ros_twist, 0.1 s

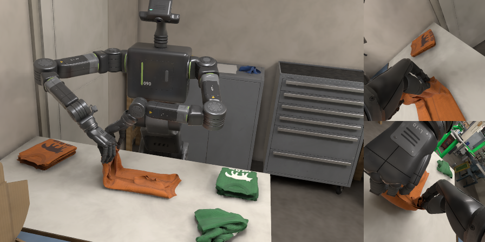R 439 -122 888, -1 -1 -100, 6 100 -1, 0, tips 11 44 123, 21 52 125, 3 55 127, -12 47 121, -28 49 110. L 321 -121 888, 0 0 -100, 7 100 0, 1, tips 16 -36 125, 22 -50 126, 5 -52 126, -13 -48 122, -28 -49 109. Base. Camera 1699 307 1590, -92 -10 -37, -13 99 7

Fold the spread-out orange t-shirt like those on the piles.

right_twist: {linear: {x: 0.002, y: 0.116, z: 0.028}, angular: {x: 0.00, y: 0.00, z: 0.00}}
right_gripper: {position: 0.000}
right_thumb: {thumb_x: 0.000, thumb_y: 0.000, thumb_z: 0.000}
right_index: {index_x: 0.000, index_y: 0.000, index_z: 0.000}
right_middle: {middle_x: 0.000, middle_y: 0.000, middle_z: 0.000}
right_ring: {ring_x: 0.000, ring_y: 0.000, ring_z: 0.000}
right_little: {little_x: 0.000, little_y: 0.000, little_z: 0.000}
left_twist: {linear: {x: 0.008, y: 0.121, z: 0.032}, angular: {x: 0.00, y: 0.00, z: 0.00}}
left_gripper: {position: 0.000}
left_thumb: {thumb_x: 0.000, thumb_y: 0.000, thumb_z: 0.000}
left_index: {index_x: 0.000, index_y: 0.000, index_z: 0.000}
left_middle: {middle_x: 0.000, middle_y: 0.000, middle_z: 0.000}
left_ring: {ring_x: 0.000, ring_y: 0.000, ring_z: 0.000}
left_little: {little_x: 0.000, little_y: 0.000, little_z: 0.000}
cmd_vel: {linear: {x: 0.000, y: 0.000}, angular: {z: 0.00}}
